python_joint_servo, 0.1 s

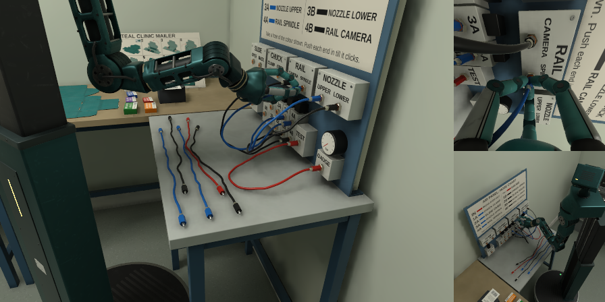R joints 62 0 106 34 -70 -5, 408 -384 222, 73 -67 -12, -25 -44 86, 7, tips 0 -12 152, 10 6 152, -10 6 152. Torso joints 828. Base. Camera -360 -697 444, 73 50 -46, 57 -82 2
arm.servo_j([1.076, 0.000, 1.854, 0.600, -1.217, -0.092])
arm.gripper.move(0.007)
arm.move_thumb(0.000, -0.012, 0.152)
arm.move_index(0.010, 0.006, 0.152)
arm.move_middle(-0.010, 0.006, 0.152)
torso.move(0.828)
base.move(0.000, 0.000, 0.000)

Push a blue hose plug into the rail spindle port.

arm.servo_j([1.083, 0.014, 1.825, 0.620, -1.209, -0.127])
arm.gripper.move(0.020)
arm.move_thumb(0.000, 0.013, 0.137)
arm.move_index(-0.020, -0.011, 0.128)
arm.move_middle(0.018, -0.010, 0.129)
